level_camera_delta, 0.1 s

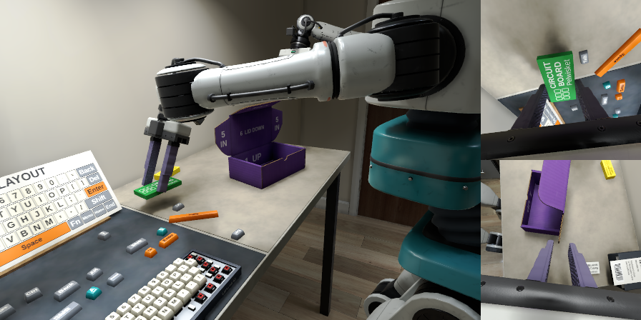R 153 143 1075, -32 89 -32, -70 1 71, 30. L -234 303 700, -27 91 -32, 76 0 -65, 54. Base. Camera 367, -1 33 94, 100 4 0

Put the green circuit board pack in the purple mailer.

R500500500 L503466504500500500498 B500500500
